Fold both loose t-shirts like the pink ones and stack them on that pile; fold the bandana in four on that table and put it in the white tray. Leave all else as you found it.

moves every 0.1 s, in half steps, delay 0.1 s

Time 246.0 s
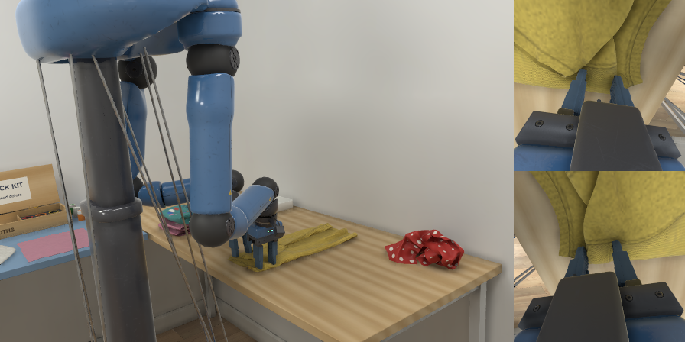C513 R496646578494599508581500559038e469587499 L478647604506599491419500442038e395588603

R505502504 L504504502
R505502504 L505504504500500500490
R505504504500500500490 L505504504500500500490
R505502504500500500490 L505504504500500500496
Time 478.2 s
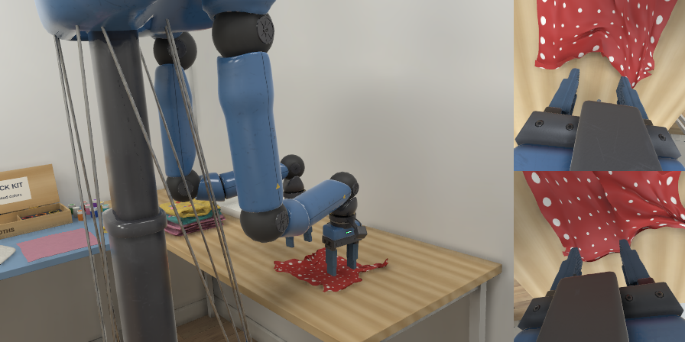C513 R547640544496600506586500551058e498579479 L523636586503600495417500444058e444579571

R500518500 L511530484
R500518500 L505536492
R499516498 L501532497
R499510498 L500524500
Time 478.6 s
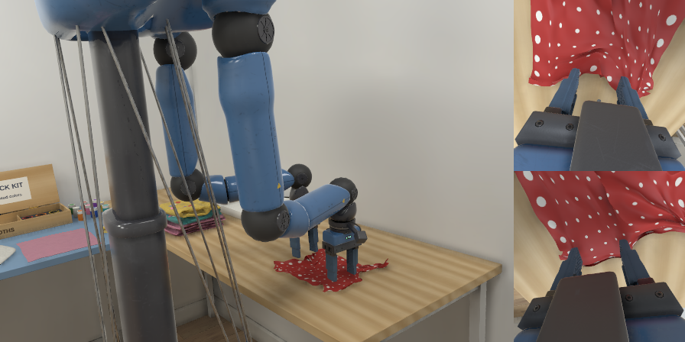C513 R547644544497600504585500553058e498579480 L526643582502600495419499442058e446579572

R498506501 L500512500
hold
R500500500
hold
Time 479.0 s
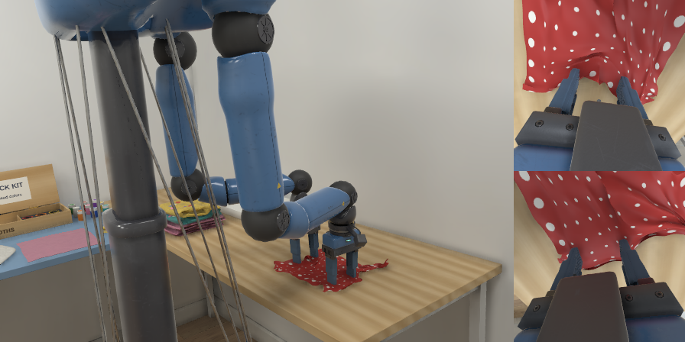C513 R547646544497600504585500553058e498579480 L526646582503600495418499442058e446579572

L500500500
R500508500 L500508500
R500516500 L500516500
R500512500 L500512500
R500506500 L500504500
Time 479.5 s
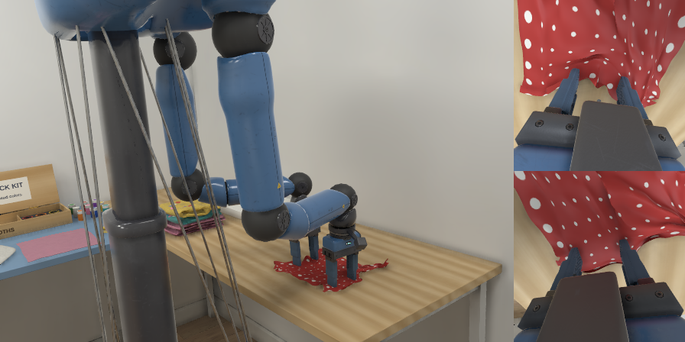C513 R547648544497600504585500553058e499579480 L526648582503600495418499442057e447579572

hold
L500502500500500500500
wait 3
R498504501501500502503 L498502501500500500503
R499504503 L496502505
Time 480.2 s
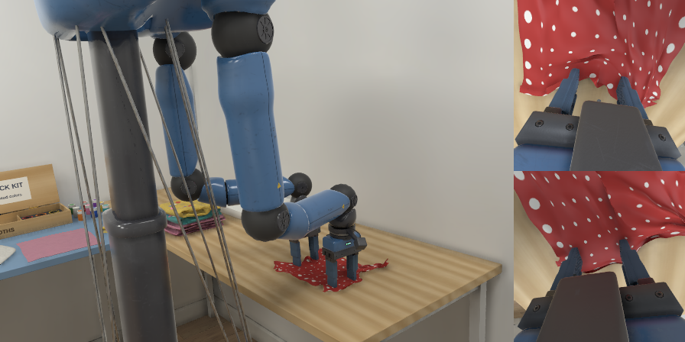C513 R547648544498600504585500553058e499579480 L526648582503600496418500442058e447579572

R499504505500500500508 L491502512500500500508
R498502508 L487502517
R498502508500500500513 L486502520500500500512
R499504510 L484504521
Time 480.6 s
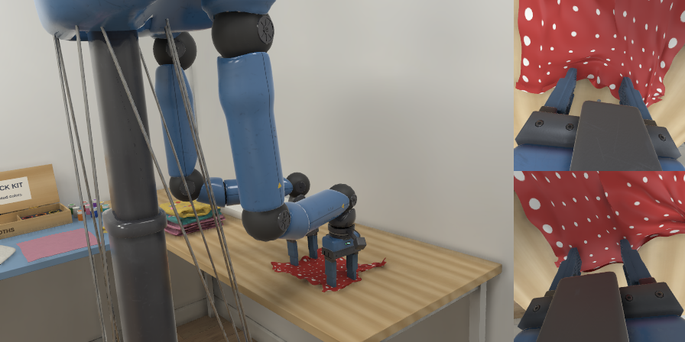C513 R546648545498600504585500553066e499579481 L525648584503600496418500442065e445579571

R499504510501500502505 L484504521500500500506
R499502510 L484504521
R498502508500500500506 L484504521500500500505
R497504511 L483506522
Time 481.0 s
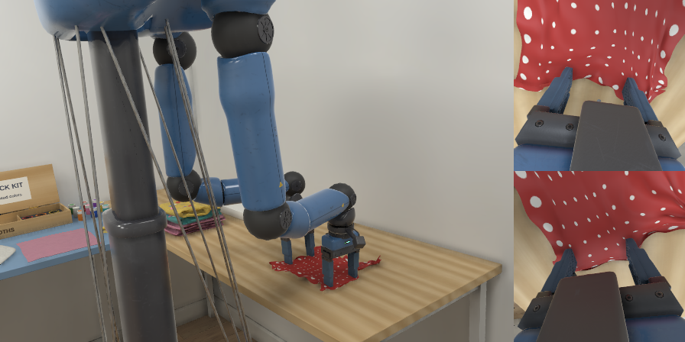C513 R546648547497600504585500552076e500579482 L522648589503600495418500442076e444579571

R497504511500500500505 L483506522500500500505
R498504508 L483504522
R498502508501500502506 L483504522501500502505
R499502510 L484506521
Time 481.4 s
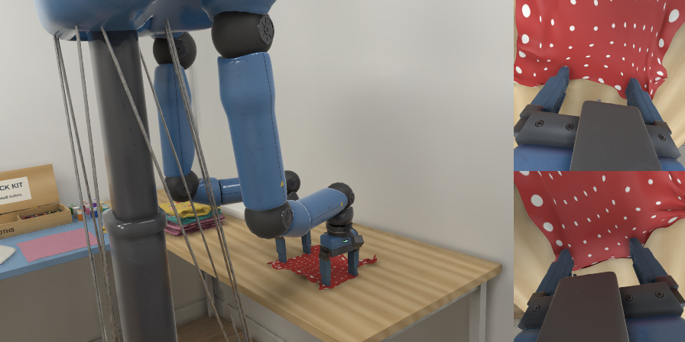C513 R546648549498600504585500553086e500579483 L519648593503600495418500442086e442579570

R499504510500500500500 L485506518500500500503
R500502507 L488506514
L492506510
R499502503
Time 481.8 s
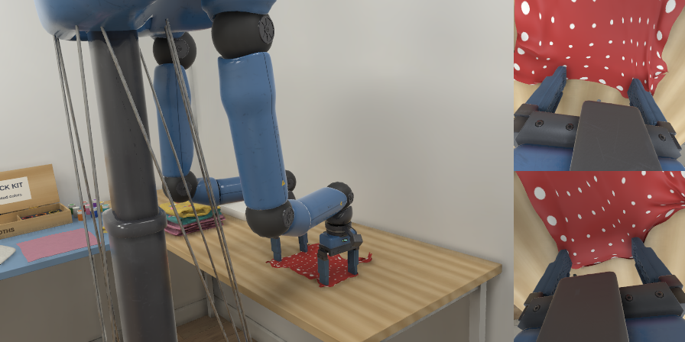C513 R545648551497600504585500553092e501579484 L516648597503600495418500442094e441579569

hold
hold
hold
R501504502500498500500 L496504500500498500500
R506504506500494500500 L493504500500492500500
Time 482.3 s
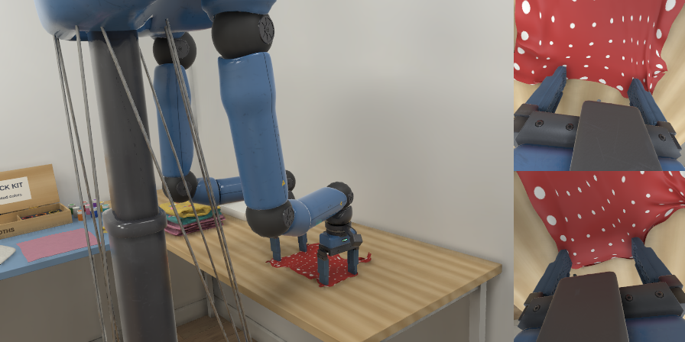C513 R545648551497600504585500553092e501579484 L516648597503600495418500442094e441579569

R512504509500488500500 L491504496500488500500
R518504510500482500500 L490504492501484502500
R522504513500480500500 L488504488501480502500
R523504515500480500500 L487504489500478500500
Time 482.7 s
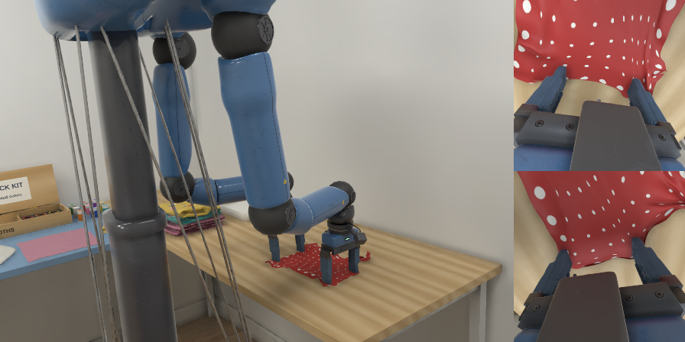C513 R547648553497600504580500560092e503578487 L514648597503600496424500435094e439579569

R521504516500478500500 L487504489500478500500
R521504516500478500500 L488504488500478500500
R519504517500480500500 L490504487500478500500
R519504517500478500500 L492504486500480500500
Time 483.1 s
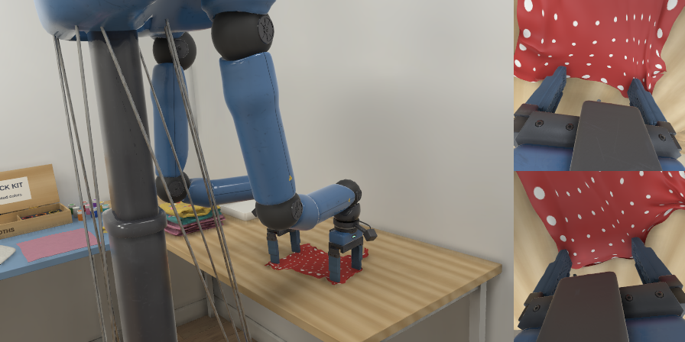C513 R552648556497600503570500572092e507577491 L512648594504600497435500424094e436578568

R517502518500478500500 L492504486500480500500
R518504519500478500500 L492504486499478498500
R517504520501478502500 L491504485499478498500
R517504520501480502500 L493504483500478500500
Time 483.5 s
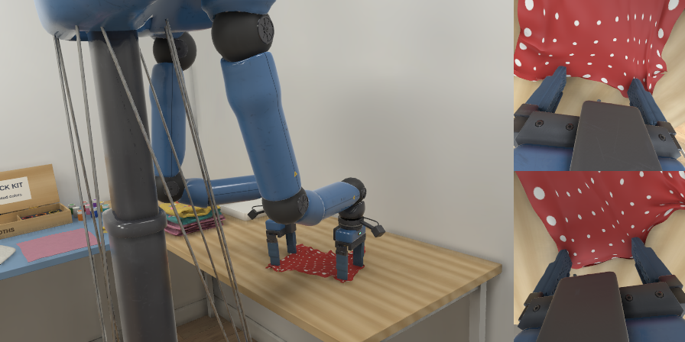C513 R556648560496600503557500582092e510575496 L510648591504600497448500415094e433578567

R515504521500480500500 L495504487500480500500
R513504518500482500500 L496504489500482500500
R511504514500484500500 L497504488500486500500
R509504511500488500500 L497504490500488500500
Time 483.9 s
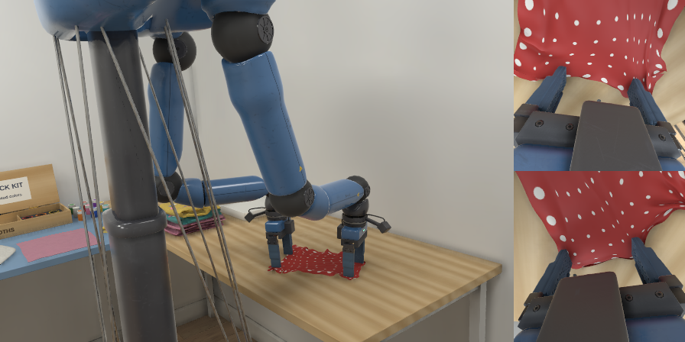C513 R559648564496600502545500589092e514573501 L509648589505600498461500408094e431578567

R505504509500492500500 L497506495500492500500
hold
hold
R500502500 L499502498
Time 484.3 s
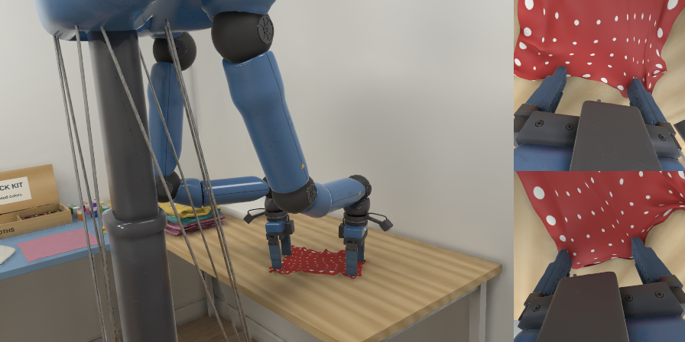C513 R560648566496600502539500592092e515572503 L509648587505600498467500406094e430578567

R500488500 L499490498
R500474500500502500500 L500474500500502500500
R496464498501510502500 L504464502500510500500
R491464493501520502500 L507464508499520498500
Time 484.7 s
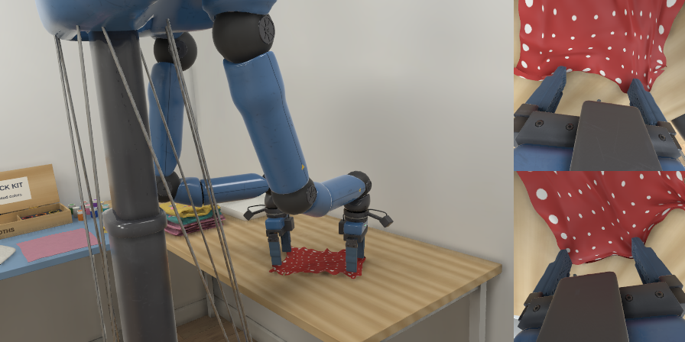C513 R560644566496600502541500591092e515573502 L509644587505600498465500406094e430578567

R484468489503526501500 L515468517499528498500
R476476484503530501500 L522476522497532499500
R474484480501532502500 L526484524497534499500
R476490484501532502500 L525490522500534500496
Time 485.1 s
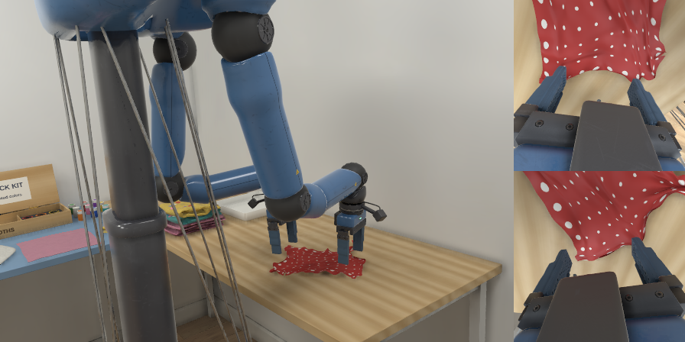C513 R556638563496600505559499581092e511575497 L513638591505600495445499416094e433578567

R476494486501532502500 L525494518500532500500
R475496489503532501495 L525496515497532499493
R476498491503532501500 L526496513497534499500
R475498494501532502492 L524496509499534498500
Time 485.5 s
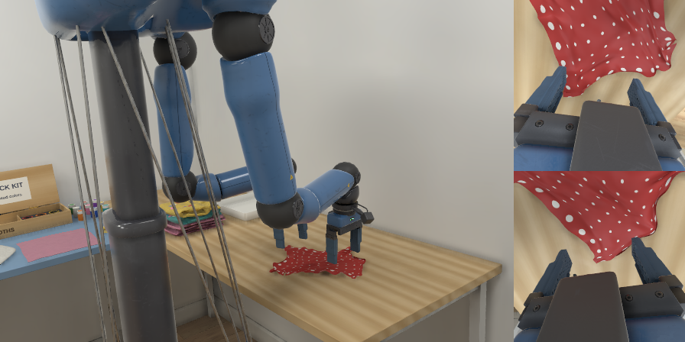C513 R550636560496600507577498564090e506577492 L518637595504600492426498433090e441579569

R475498496501532502500 L524498509499532498496
R476498498503532501496 L524498509499532498493
R477500500503532501500 L523498507499534498500
R477500500501532502500 L522498506497534499500
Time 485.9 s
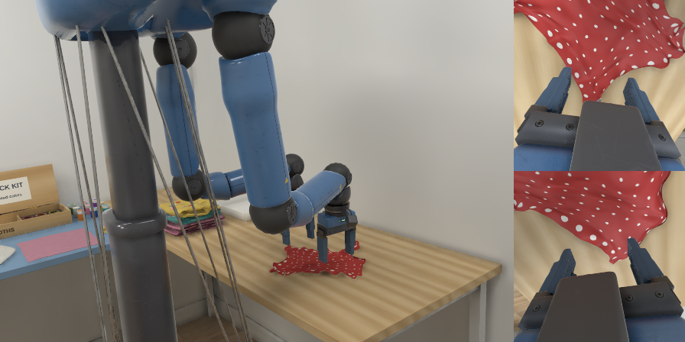C513 R545636559498600510591498542080e503578488 L524636597503600491411498454080e447579572

R479500501501532502500 L519500505497534499500
R480500502503532501500 L518500503499534498500
R479502503503532501500 L519502500499532498500
R480502505503532501500 L520502498499532498500
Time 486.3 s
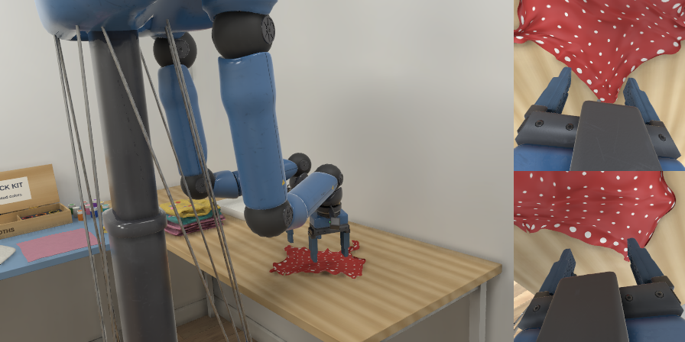C513 R540636560500599511598498519080e500579485 L528636598501599489402499479080e453579574

R481502507501532502500 L520502498497534499500
R481504507501532502500 L520502498497534499500
R482506508503532501500 L519506496500532500500
R481506511503532501500 L518508494500532500500
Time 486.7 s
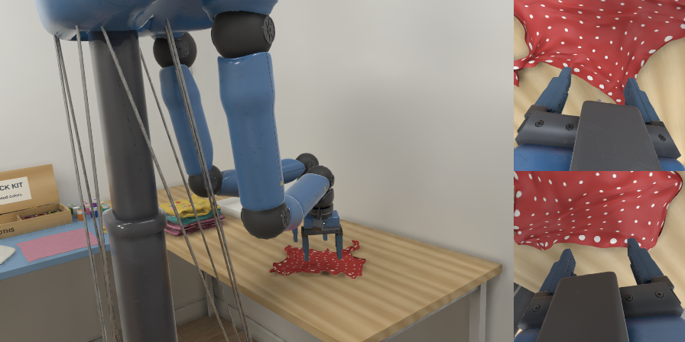C513 R536637561502599512600499494080e499579483 L533637598498599487400499505080e458578576

R481508511503532501500 L518508492499534498500
R482514513503532501500 L518512492499532498500
R484526512501526502500 L515524494497528499500
R488534512501520502500 L511534496497520499500
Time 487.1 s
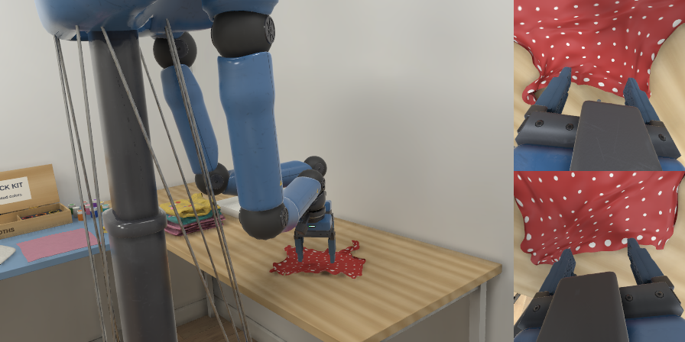C513 R532640564505599513595500470080e498579483 L536640596496599487404499530080e463578577

R494532506 L505534497499510498500
R498524501 L502524499
R500512500 L499512498
hold
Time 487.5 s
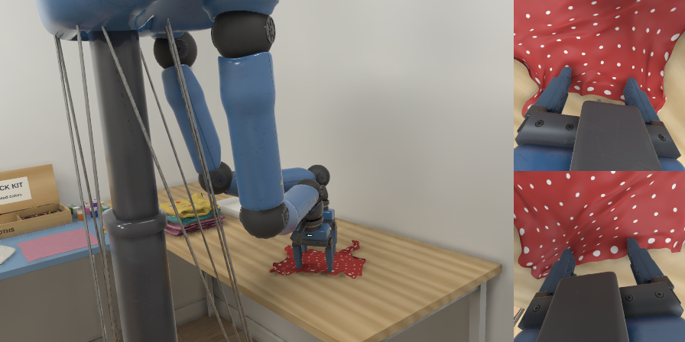C513 R531646565505599513593500464080e498579484 L538646595495599487407500536080e465577578

hold
hold
R500502500 L502500503
R499506503 L506504515
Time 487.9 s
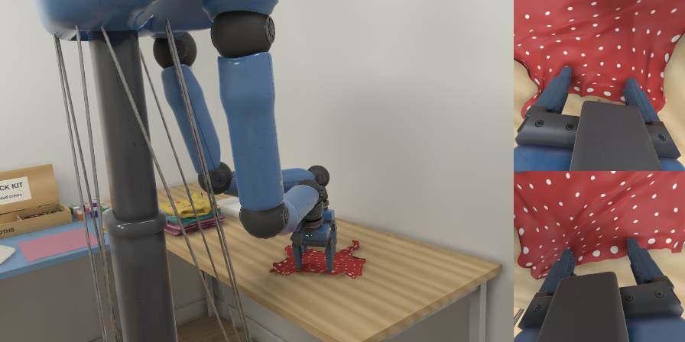C513 R531646565505599513593500464080e498579484 L538647595495599487407501536080e465577578

R500510504 L509506523
R502508503 L506504518
hold
R500500500
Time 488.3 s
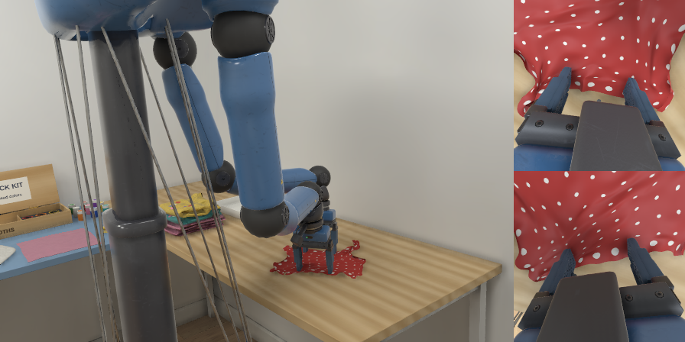C513 R531648566505599513593500464080e498579485 L539648599495599487407501536080e467577579

L500502500
R500502500
hold
R500504500
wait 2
R499502498 L501502502
R498504492 L501502506
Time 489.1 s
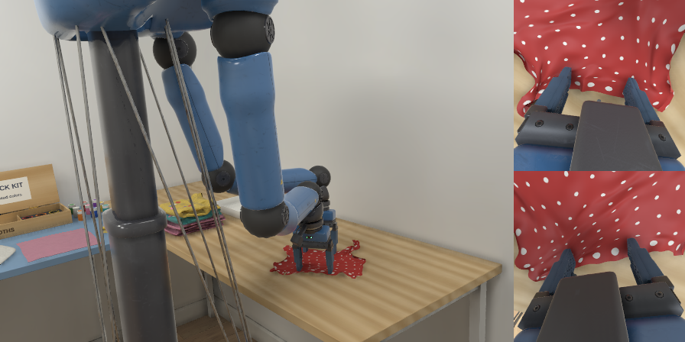C513 R531648566505599513593500464080e498579485 L539648599495599487407500536080e468577579

R494504485500500500503 L505504513500500500504
R491504477 L507504519
R491506473500500500504 L508504521500500500507
R491508473 L508504521
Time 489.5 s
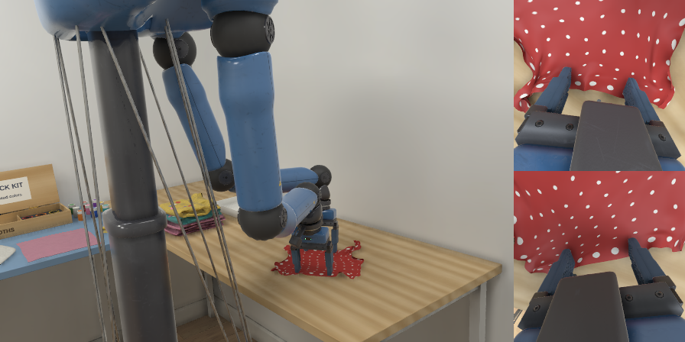C513 R530648562505599514593500464084e497579482 L540648602495599487407500536080e469576580

R490508471 L508506521500500500510
R489508469 L506506522
R489510469498500501504 L507506524500500500503
R492510470 L509506523
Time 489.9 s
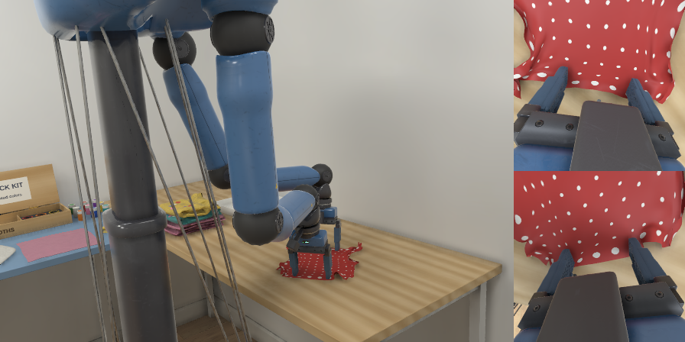C513 R528648557506599514593500464087e495579476 L541648606495599487407500536092e472575582

R491510473 L508506521
R491510477 L505506516
R494510482 L503506510
hold
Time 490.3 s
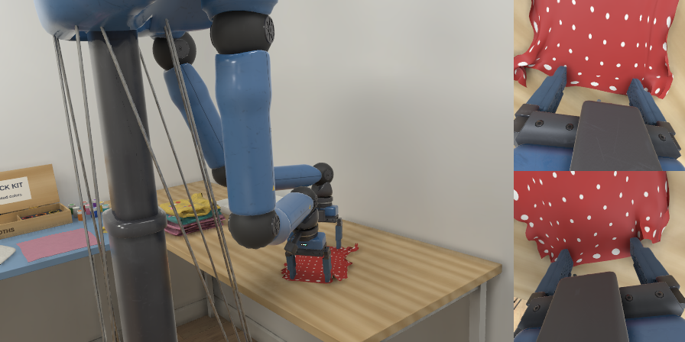C513 R526648553506599514593500464087e493579472 L543648610495599487407500536093e475574585

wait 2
L501506502
R498508492 L500504504
R497506490 L501504506
R496506486 L503506510
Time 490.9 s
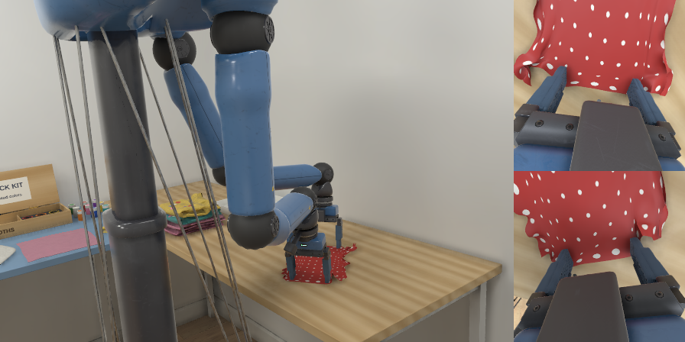C513 R526648552505599514593500464087e493579471 L543648611495599487407500536093e475574585

R495508484 L504506511
R495508487 L504506511
R496508489 L503504510
hold
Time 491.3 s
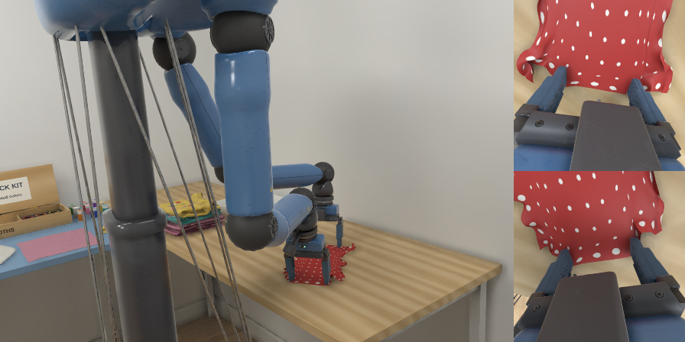C513 R525648550505599514593500464087e492579469 L544648613495599487407500536093e476573586

hold
hold
R501508495498498501500 L498506501500498500500
R506506494498494501500 L492506502500494500500
R512506493498490501500 L486504504500488500500
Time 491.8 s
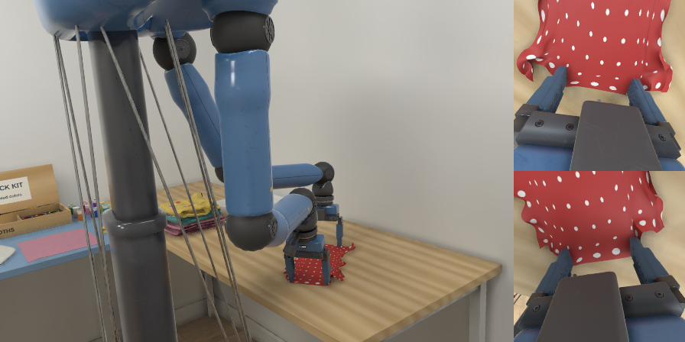C513 R525648549505599514593500464087e492579468 L544648613495599487407500536092e477573586

R521506492498484501500 L480504502498484501500
R525506492500480500500 L478506502498480501500
R525506492500478500500 L475506501500478500500
R525506495500478500500 L474506499500478500500
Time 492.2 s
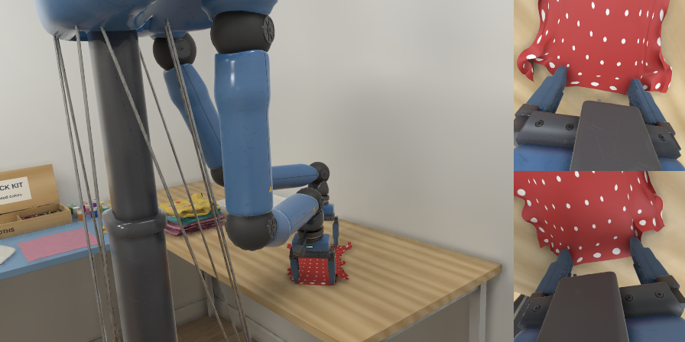C513 R529648548504599514597500475087e491579469 L540648614497599487403500525092e473574585

R526504496500478500500 L474504499500480500500
R527506495500478500500 L476504498498480501500
R526506496500478500500 L476506498498478501500
R525506499498478501500 L475506496500478500500
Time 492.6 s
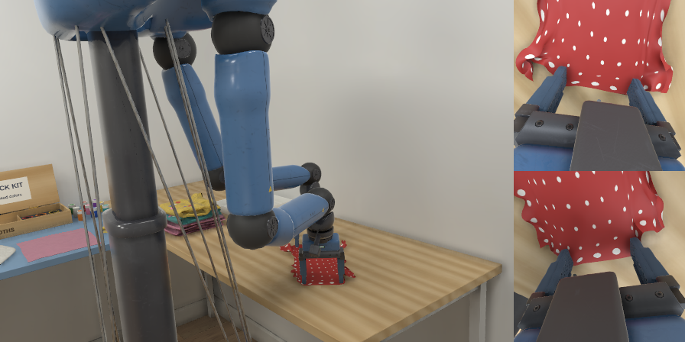C513 R535648547501599515600500491087e492579471 L535648614499599486400500509093e467576583

R528506500498480501500 L474506495500478500500
R525506499500480500500 L475506494500478500500
R524506502500478500500 L477506493500478500500
R525506504500478500500 L476506491497478499500
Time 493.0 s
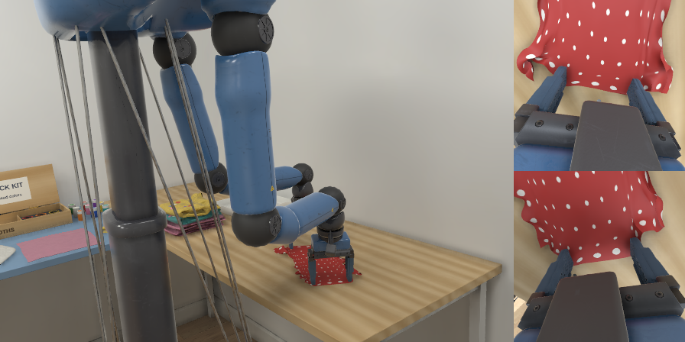C513 R540648547499599515600500507087e494579475 L530648613501599487400500493092e462578580

R525506504500478500500 L476506491497478499500
R525506504500478500500 L476506491500478500500
R526506505498478501500 L477506488500480500500
R525506506498478501500 L477506488500480500500
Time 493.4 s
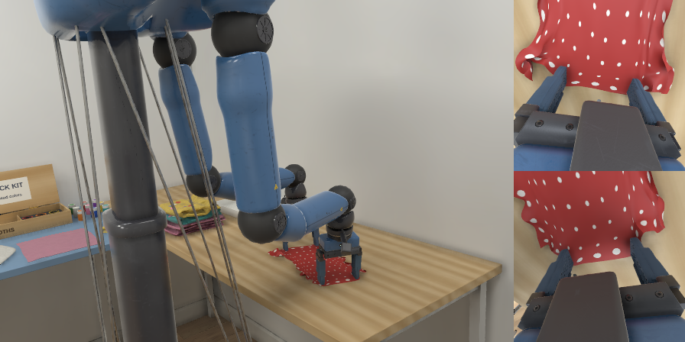C513 R545648548497599514597500523087e497579479 L525648611503599487403500476092e456579577

R523506507500478500500 L478506487499478498500
R521506508500480500500 L477506485499478498500
R522506510500480500500 L476506484498478501500
R522506510500478500500 L479506484500478500500
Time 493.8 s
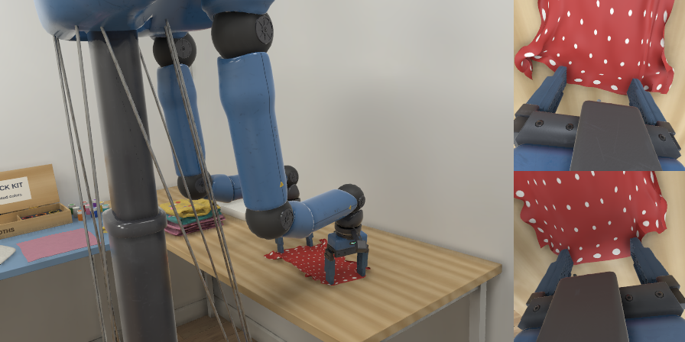C513 R550648550494599513592500538088e501579483 L520648609505599488408500462093e450579574

R522506510500478500500 L481506483499478498500
R521506511500480500500 L484506484499482498500
R514504508500486500500 L488506488500486500500
R508504505500492500500 L492506491500492500500
